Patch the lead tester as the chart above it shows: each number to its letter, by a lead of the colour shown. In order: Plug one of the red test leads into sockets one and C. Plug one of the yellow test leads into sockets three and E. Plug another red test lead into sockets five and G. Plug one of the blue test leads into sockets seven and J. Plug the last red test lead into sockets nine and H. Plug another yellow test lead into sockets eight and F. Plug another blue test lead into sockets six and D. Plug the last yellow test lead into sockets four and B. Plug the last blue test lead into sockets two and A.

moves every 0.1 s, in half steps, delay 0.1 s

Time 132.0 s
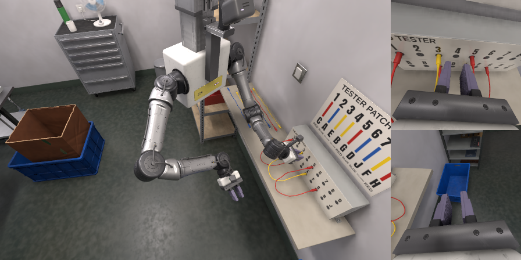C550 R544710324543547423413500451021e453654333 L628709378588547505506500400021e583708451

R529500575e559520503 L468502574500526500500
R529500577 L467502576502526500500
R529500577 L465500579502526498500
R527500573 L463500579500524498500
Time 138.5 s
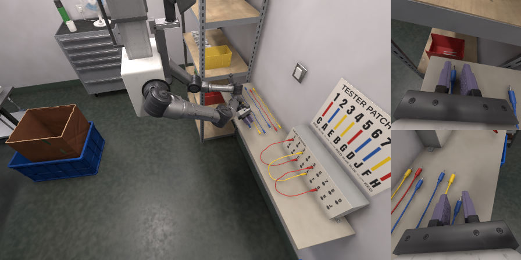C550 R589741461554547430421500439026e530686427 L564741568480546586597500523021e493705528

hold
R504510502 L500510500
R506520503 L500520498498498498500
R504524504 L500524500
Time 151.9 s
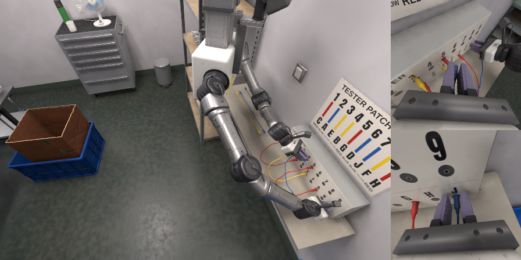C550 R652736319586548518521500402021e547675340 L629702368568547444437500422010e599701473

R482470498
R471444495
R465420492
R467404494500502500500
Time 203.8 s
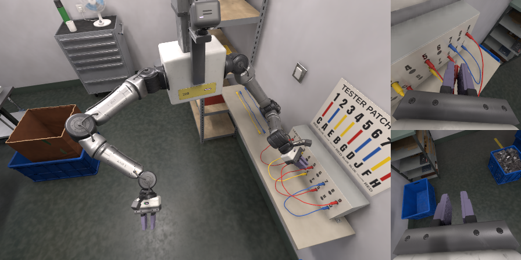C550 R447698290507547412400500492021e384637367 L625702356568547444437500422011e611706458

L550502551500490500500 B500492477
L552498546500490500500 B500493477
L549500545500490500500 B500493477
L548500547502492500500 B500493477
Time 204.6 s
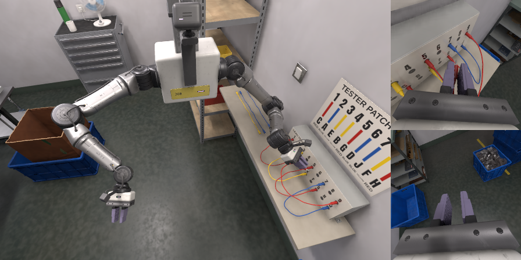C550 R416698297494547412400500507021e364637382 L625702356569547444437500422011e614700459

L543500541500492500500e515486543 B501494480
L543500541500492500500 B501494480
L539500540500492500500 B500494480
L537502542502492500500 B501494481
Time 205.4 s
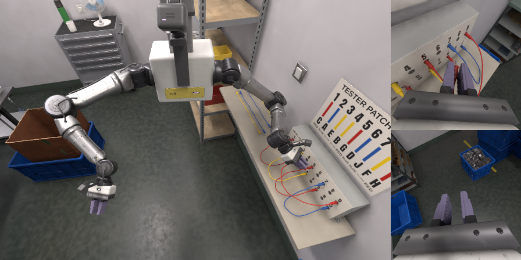C550 R392698305484547413402500518021e350637396 L625702356568547444437500423011e615692460

L532500531500494500500 B501495484
L532500533500494500500 B501496485
L532498531500494500500 B501496486
L528498531500494500500 B501496486
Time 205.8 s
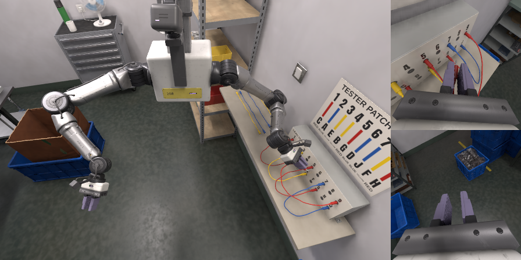C550 R382698309480547414403500523021e345637402 L625702356568547444437500423011e615689460

L525500527 B501496487
L523502526500496500500 B501497488
L525500525500494500500 B501497489
L523498524 B501497489
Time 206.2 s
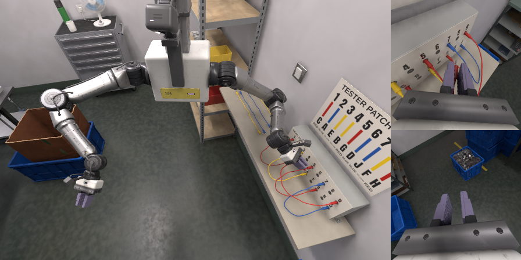C550 R374698312477547415404500527021e340637407 L625702356568547444436500423011e614687461

L519500522500496500500 B500497490
L518500520 B500498491
L518500520500496500500 B501498491
L518498514500496498500 B501498492
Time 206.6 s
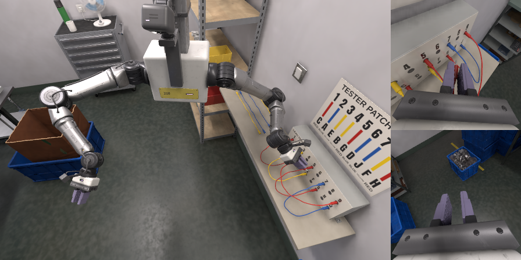C550 R369698315474547416404500529021e337637411 L624702356568547444436500423011e612686461

L514500515500496500500 B501498493
L512502515 B500498494
L511500511500498500500 B500499495
L509500511 B501499496
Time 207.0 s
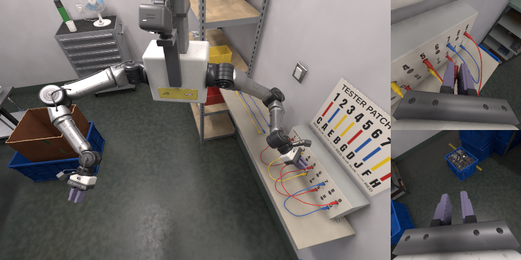C550 R365698317472547416405500531021e335637414 L624702356568547444436500423011e611686462

L509498505 B500499496
L505500506500498500500
B501500498
L502500502
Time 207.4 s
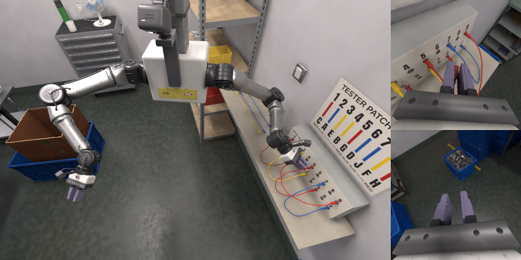C550 R363698319472547417405500532021e334637415 L624703356568547444437500423011e610685462

L502498500
hold
hold
hold
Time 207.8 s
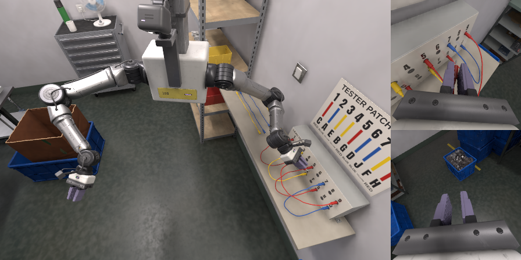C550 R363698319471547417405500532021e334637415 L625702356568547444437500423011e610685462

hold
hold
L504502479
L507506455
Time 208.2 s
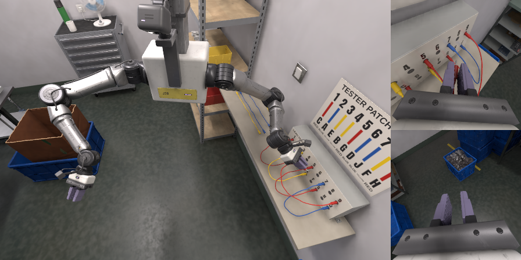C550 R363698318472547417405500532021e334637415 L625703356568547444437500423011e610685462

L511508420
L515514402500496500500e501504401
L532514410500480500500e484518395
L545516434500462500500e468530395
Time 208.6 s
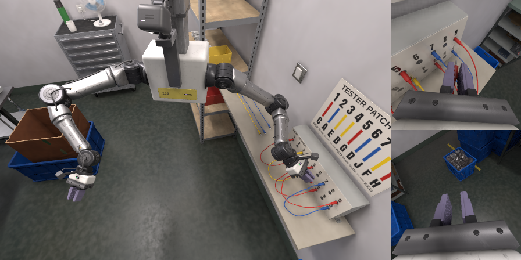C550 R363698318471547417405500533021e334637415 L628705338570547446439500421011e611685446

L550516460500446500500
L546516477500438500500
L537514488500434500500
L527518493500434500500
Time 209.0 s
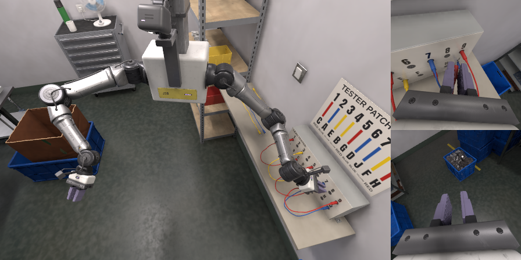C550 R363698318471547417405500533021e334637415 L639708330586547479476500403011e603692424

L515532494500436500500
L507552495500444500500
L504574500500464500500
L504588504500484500500
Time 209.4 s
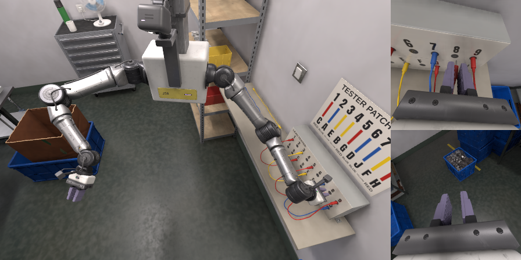C550 R363698318471547416405500533021e334637415 L642717328587547517519500402011e590693403

L507586505
L504574504
L502550502
L502530502
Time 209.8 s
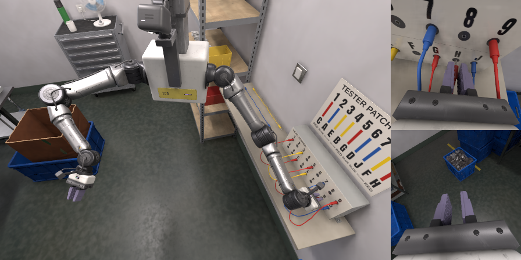C550 R363698318471547417405500533021e334637415 L644734329586546521523500403011e584695397

L502514502
hold
hold
L506500499
L514500500500498502500
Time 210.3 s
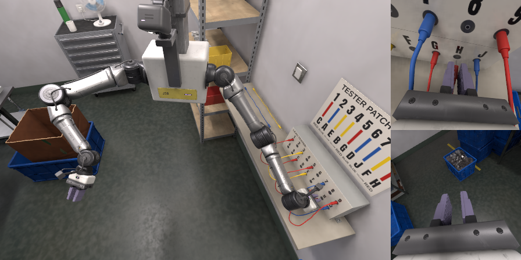C550 R363698318471547416405500532021e334637415 L644736329586547520523500403011e582695397

L516498502
L516498502500500500500
L519500506
L523498505
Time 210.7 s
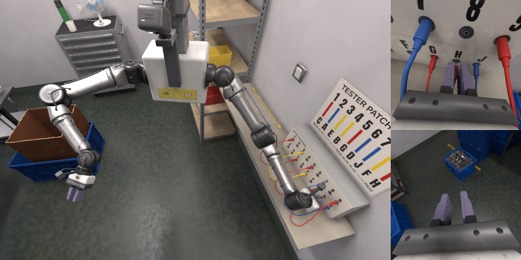C550 R363698318472547416405500532021e334637415 L647736330585547521524500403011e583694395

L529496509
L529494509
L529494509
L525494507
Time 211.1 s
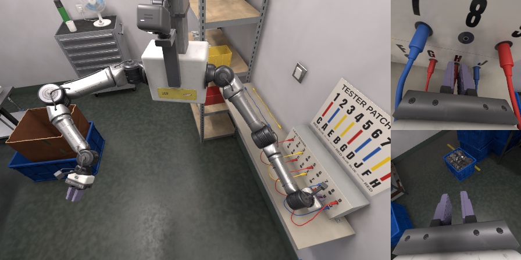C550 R362698318471547417405500533021e334637415 L649736330585549520523500403011e584693395

L513494505
L506496503
L506496501
hold
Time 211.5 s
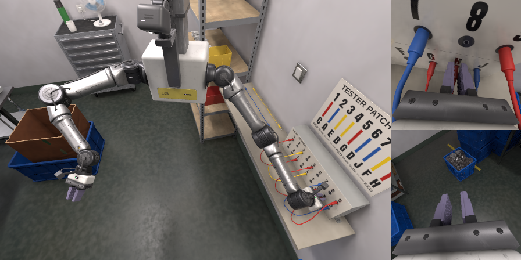C550 R363698318471547416405500532021e334637415 L650736331585548520523500403011e584693396

L506496503
hold
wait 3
L502498500500500500500
hold
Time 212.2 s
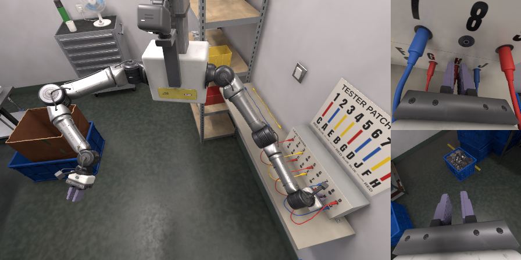C550 R363698318471547416405500532021e334637415 L650736331585548520523500403011e584693396

hold
hold
L502500500500500500500
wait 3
L500500500500500500510
hold
L502500498
hold
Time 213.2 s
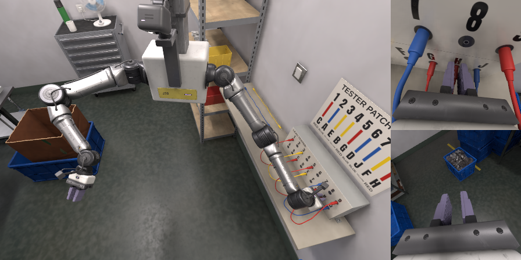C550 R363698318471547417405500532021e334637415 L650736331585548520523500403011e584693396

hold
R504500502 L494492501500500498500
R513502507 L484480500
R524506513 L475456497
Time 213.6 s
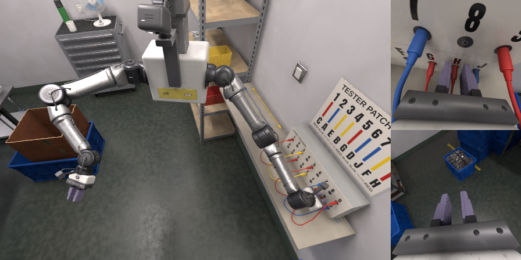C550 R363698318471547417405500532021e334637415 L650735330585548520523500403021e584693396

R535508520 L467428492
R543508523 L465408490502502500500
R545508525 L465398492500506500500
R543510525 L447418498500516500500
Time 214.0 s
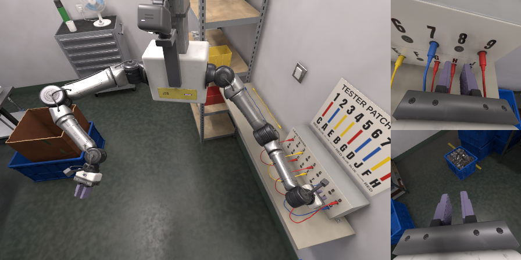C550 R370700322471547416405500533021e335638414 L643721329586547519522500402021e587694400

R543510525 L421454509500524498500
R541510525 L399486514502532500500
R541508525 L390498511502536500500
R543508523 L390498505500540500500
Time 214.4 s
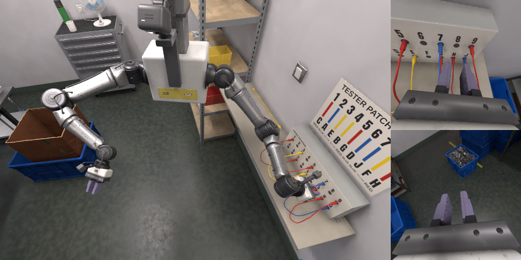C550 R380702328472547417405500533021e337641411 L627709330588547504505500400021e591697409

R545508523e516506478 L383500499500544500500
R543510525e519506476 L377502498500546500500
R541508523 L373502497500548500500
R543510523500502500500 L369500499500548500500e483522514
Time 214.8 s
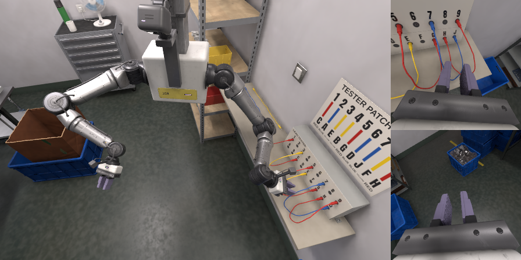C550 R389703333471547416405500532021e340642407 L601709330585547476473500404021e591701417

R543510525 L369502501500546500500
R543508525 L369502503500544500500
R543508523 L368500505500542500500
R545508523 L368500509500540500500
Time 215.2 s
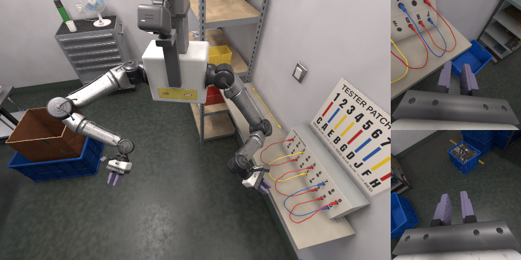C550 R399705339471547417406500533021e344646402 L573709331572547449442500419021e587706419

R543508525 L369500513500538500500
R543508525 L369500519500536502500
R543510523 L370500523500534502500
R541510523e531514474 L372500527500532500500e445528492
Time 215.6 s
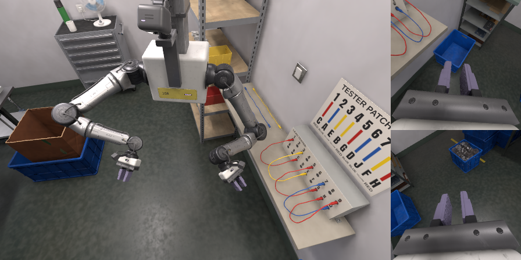C550 R408707344471547417406500533021e350650397 L544709334554547431421500438021e579710416

R539508524 L375500533500528500500
R532506518 L395500530498520500500
R521504512 L424500523498514500500
R513502505 L457500513500508500500
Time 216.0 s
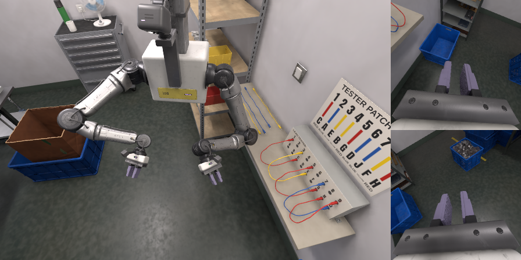C550 R417709349471547417406500533021e356654392 L518709340540547421411500455021e567716414

hold
hold
hold
hold
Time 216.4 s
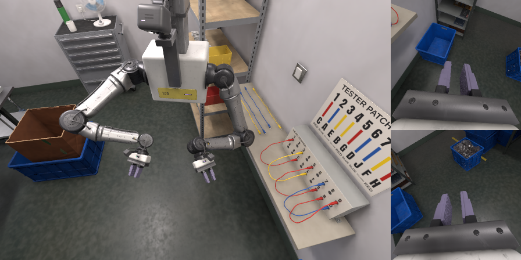C550 R418709350471547417406500533021e357654391 L513709342537547420409500458021e564717414

R498500502 L500500502
B500500503
B500499509
B500498515
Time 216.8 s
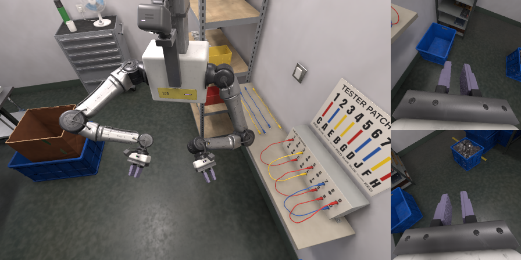C550 R419709350471547416406500533021e357654391 L514709343537547420409500458021e564717414

B501498521
B501498526
R502500498 B500497531
B501496537
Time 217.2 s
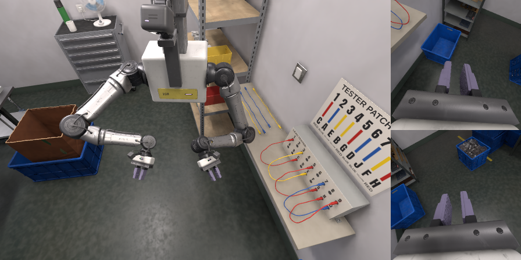C550 R426709346477547415403500526021e361654384 L521709345543547423412500452021e566717419

B502496542
B501495547
B501494552
B501493556
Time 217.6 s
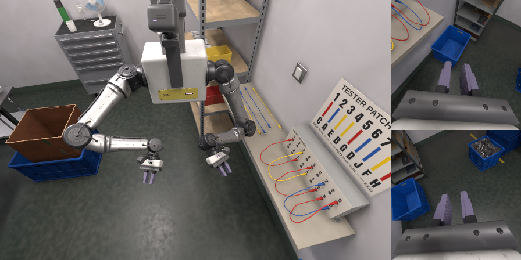C550 R440709340489547412401500513021e370654370 L535709352553547429420500440021e569717431

B500492560
B501491564
B501491568
B499490572
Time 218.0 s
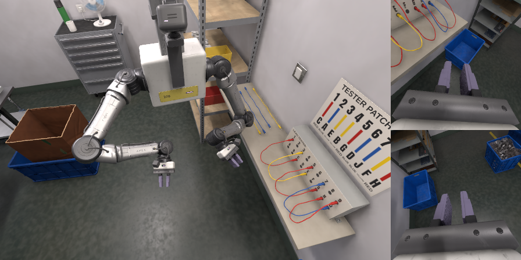C550 R461709336505547412400500494021e386654353 L551709366565547440432500426021e571717449

B499489575
L498502502 B499489577
B497488579
B496488581
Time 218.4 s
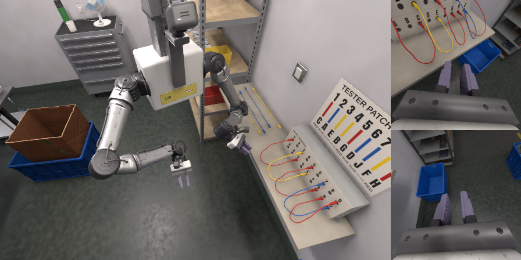C550 R486709336525547415404500472021e409654336 L567709386577547456451500413021e567717471

B496488583
B496488584
B494487585
B493488585
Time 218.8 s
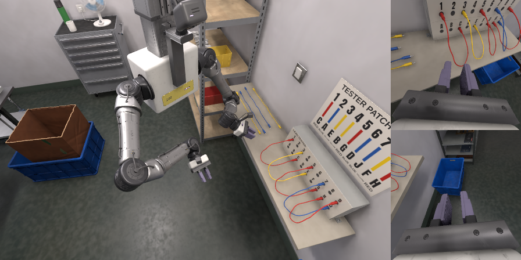C550 R512709345546547425414500448021e437654325 L578709414585547477475500403021e556717496

B492489585
L500500500500500500500 B492489585
B492489584
B491491583
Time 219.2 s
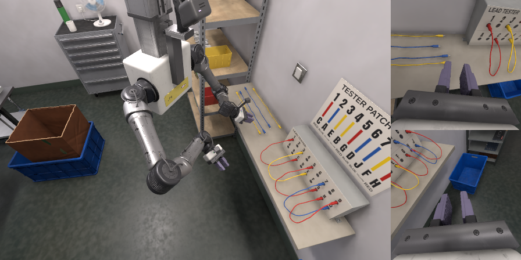C550 R534709362564547439431500428021e467654323 L580709445588547500500500400021e538717519

B490492581
B491493579
B491493576
B491494574
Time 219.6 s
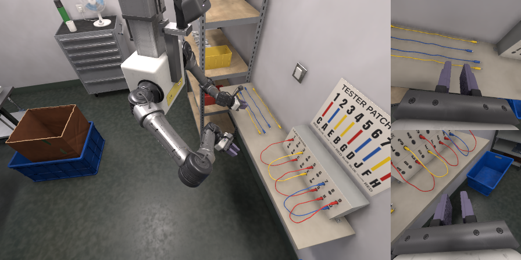C550 R550709384577547456450500413021e495654330 L575709476586547522525500403021e516717537

B491496571
B492497567
B492497564
B493497560
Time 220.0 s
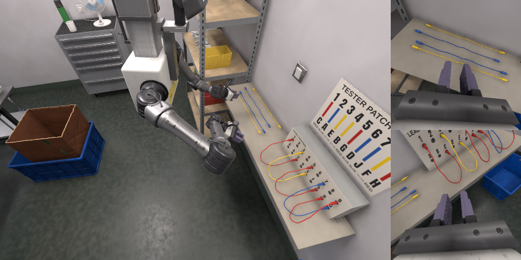C550 R560709407584547474470500405021e518654342 L564709502579547539545500410021e494717549

B494498555
B494499550
B495499546
B496499541
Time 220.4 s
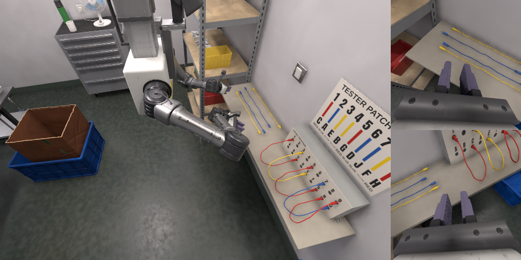C550 R564709426587547488486500401021e534654356 L553709521572547552559500419021e474717556

B496500536
B497500530
B498499525
B498500519
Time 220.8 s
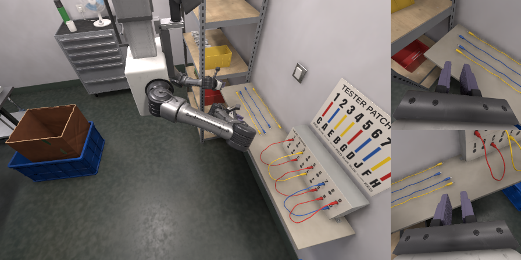C550 R565709439588547497496500400021e543654367 L544709532566547559567500426021e462717559

B498500513
B499500508
hold
hold
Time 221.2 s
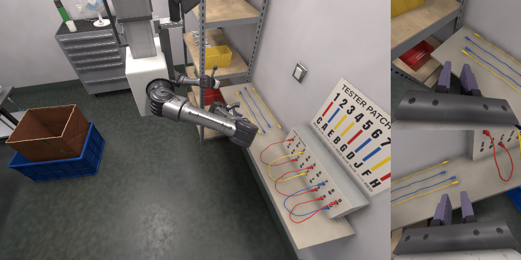C550 R565709443588547500500500400021e547654372 L541709535563547561570500428021e456717559

hold
hold
hold
hold
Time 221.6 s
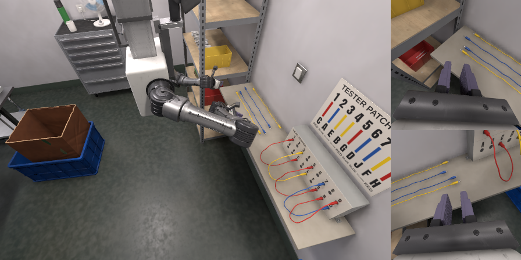C550 R565709443588547500500500400021e547654372 L541709535564547561569500428021e457717559

R515506504500504500504 L515506504500496500503
R533514508500510500500 L532514512500492500500
R557522509500522500500 L553522522500484500500
R571528508500532500500 L566528531500476500500
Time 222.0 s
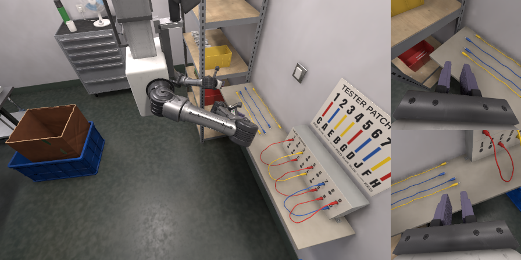C550 R570712444588547495494500400021e547655374 L546711537561547564573500431021e458717558

R575532501500540500500 L567532537500470500503
R570534496500546500500 L563534537500466500500
R562534493500548500500 L556534536500464500500
R556534494500550500500 L554534532500462500500
